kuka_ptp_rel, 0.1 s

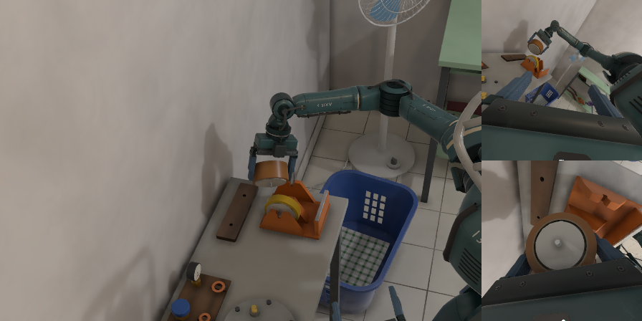R joints 74 62 -70 72 -81 77 81, 553 -393 163, 21 34 -92, -93 -23 -30, 101. L joints 8 43 -3 129 -61 62 -32, 343 105 292, 7 -100 -7, -94 -9 32, 110. Torso joints 407. Base. Camera 461 837 1408, 10 -72 -69, -99 -5 -9

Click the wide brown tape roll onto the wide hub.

R: PTP_REL {A1 -0.96, A2 1.34, A3 0.67, A4 0.09, A5 2.78, A6 0.32, A7 1.64}
R: GRIP(85.9)
